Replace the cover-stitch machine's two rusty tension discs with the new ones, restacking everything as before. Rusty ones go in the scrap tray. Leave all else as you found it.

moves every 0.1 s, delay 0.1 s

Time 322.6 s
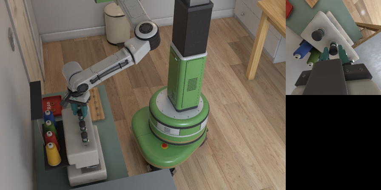C544 R429785516500600500598500480034e503703546

R500499500500445500500
R500500500500445500500e499506501
R500500500500446500500
R500499500500446500500
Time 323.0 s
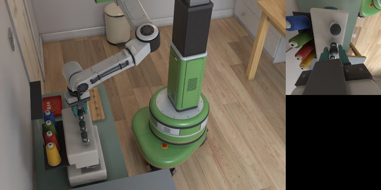C544 R429785516500600500583500556034e503706547

R500499500500446500500e500508502
R500500500500445500500
R500500500500445500500
R500500501500446500500e500508503
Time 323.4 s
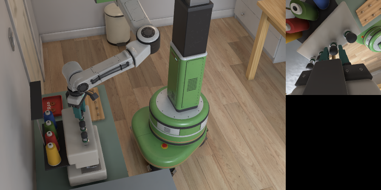C544 R429785516500600500517500598034e504709548

R500499501500446500500
R500499500500445500500
R500500500500445500500e500512504
R500499500500446500500
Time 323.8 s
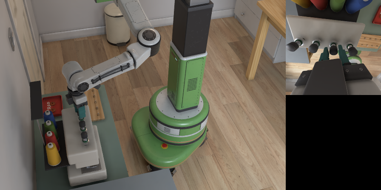C544 R429784516500600500441500581034e504714550

R500499501500446500500e499510503
R500500500500445500500
R500500500500445500500e499512505
R500499500500446500500
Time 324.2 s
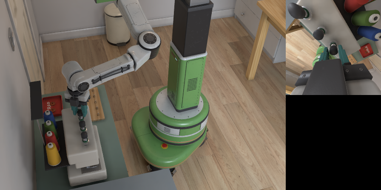C544 R429784516500600500401500514034e503719552

R500499500500446500500e498512505
R500500500500446500500
R500500500500446500500
R500500501500445500500e497514506
